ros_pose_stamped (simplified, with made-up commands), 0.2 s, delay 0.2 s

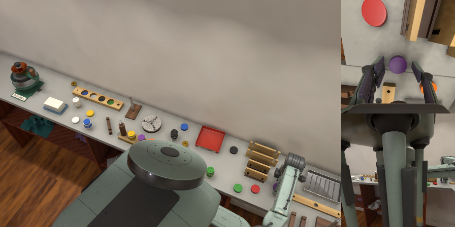R 603 -310 25, 0 0 -100, 93 37 0, 63. Base. Camera -181 -299 1405, 46 39 -80, 64 -77 -1
pose: {position: {x: 0.6032, y: -0.3096, z: 0.0254}, orientation: {x: 0.562, y: 0.827, z: -0.001, w: 0.000}}
gripper: {position: 0.0626}
base: {forward: 0.0000, left: 0.0000, turn_left: 0.000}

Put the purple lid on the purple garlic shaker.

pose: {position: {x: 0.6032, y: -0.3096, z: 0.0204}, orientation: {x: 0.562, y: 0.827, z: -0.001, w: 0.000}}
gripper: {position: 0.0448}
base: {forward: 0.0000, left: 0.0002, turn_left: 0.000}
